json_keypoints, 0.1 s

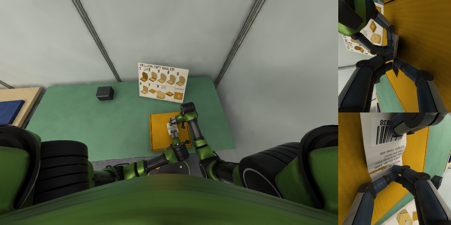R 431 -19 79, -8 66 -74, -8 74 67, 0, tips 0 -1 142, 12 3 145, -12 3 145. L 348 -31 106, 86 17 -49, -48 -9 -87, 0, tips 0 5 143, 12 -7 146, -12 -7 146. Base. Head 0 62. Camera 96 0 893, 47 0 -88, 0 -100 0
{"right": {"points": [440.0, -98.7, 168.4, 431.7, -26.5, 72.4, 430.2, -11.7, 85.7], "thumb": [0.0, -1.0, 142.2], "index": [11.5, 2.7, 145.4], "middle": [-11.5, 3.4, 145.2]}, "left": {"points": [245.4, -50.7, 164.3, 343.5, -31.5, 97.1, 353.0, -29.6, 114.5], "thumb": [0.0, 5.5, 143.2], "index": [11.5, -7.2, 145.9], "middle": [-11.5, -6.7, 146.2]}, "base": [0.0, 0.0, 0.000], "head": [-0.001, 1.081]}

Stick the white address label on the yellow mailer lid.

{"right": {"points": [439.9, -100.4, 166.2, 431.6, -28.1, 70.2, 430.0, -13.3, 83.6], "thumb": [0.0, 14.8, 132.3], "index": [11.5, -12.1, 137.7], "middle": [-11.5, -10.4, 138.3]}, "left": {"points": [245.4, -50.7, 164.3, 343.4, -31.5, 97.1, 352.9, -29.6, 114.6], "thumb": [0.0, 0.3, 141.1], "index": [11.5, -1.7, 143.6], "middle": [-11.5, 0.1, 143.2]}, "base": [-0.2, 0.0, 0.000]}
